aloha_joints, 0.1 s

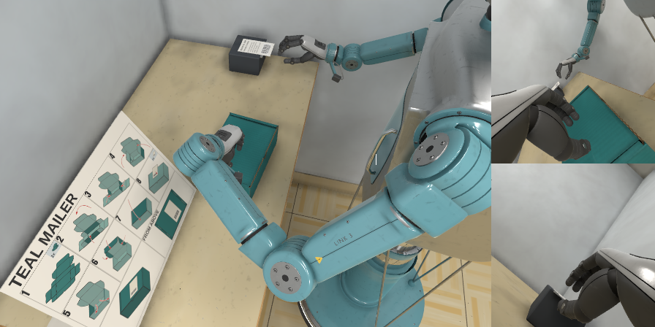R joints -3 50 -19 85 40 32 8, 507 -383 869, 83 20 -52, 51 10 85, 25, tips 15 27 124, 21 67 125, 4 67 125. L joints 36 25 -26 93 79 -81 -58, 466 104 906, 3 -24 -97, -4 97 -25, 36, tips 15 -21 125, 21 -73 126, 4 -72 125. Torso joints 329. Base. Camera 196 632 1630, 25 -56 -79, -91 -41 0
[0.634, 0.445, -0.457, 1.624, 1.382, -1.406, -1.004, 0.37, 0.015, -0.021, 0.125, 0.021, -0.073, 0.126, 0.004, -0.072, 0.125, -0.046, 0.869, -0.330, 1.479, 0.698, 0.562, 0.143, 0.26, 0.015, 0.027, 0.124, 0.021, 0.067, 0.125, 0.004, 0.067, 0.125, 0.329, 0.000, 0.000, 0.000]

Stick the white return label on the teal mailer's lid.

[0.654, 0.485, -0.455, 1.566, 1.369, -1.429, -1.019, 0.37, 0.015, -0.021, 0.124, 0.021, -0.072, 0.126, 0.004, -0.072, 0.125, 0.036, 0.836, -0.347, 1.329, 0.673, 0.623, 0.168, 0.26, 0.015, 0.027, 0.124, 0.021, 0.067, 0.126, 0.004, 0.067, 0.125, 0.329, 0.000, 0.000, 0.000]
